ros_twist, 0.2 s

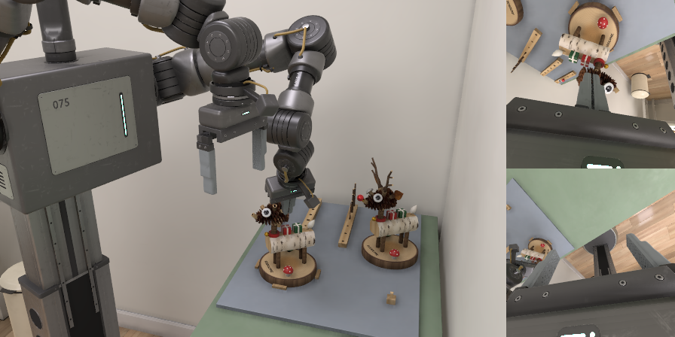R 527 4 1353, 0 0 -100, 0 -100 0, 110. L 383 356 1099, -33 35 -88, -56 -82 -12, 1. Base. Camera 1010 -536 1662, -59 71 -38, 78 63 -2

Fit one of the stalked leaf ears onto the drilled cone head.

right_twist: {linear: {x: 0.000, y: 0.000, z: 0.000}, angular: {x: 0.00, y: 0.00, z: 0.00}}
right_gripper: {position: 0.110}
left_twist: {linear: {x: -0.014, y: 0.010, z: -0.015}, angular: {x: 0.00, y: 0.00, z: 0.00}}
left_gripper: {position: 0.003}
cmd_vel: {linear: {x: 0.000, y: 0.000}, angular: {z: 0.00}}
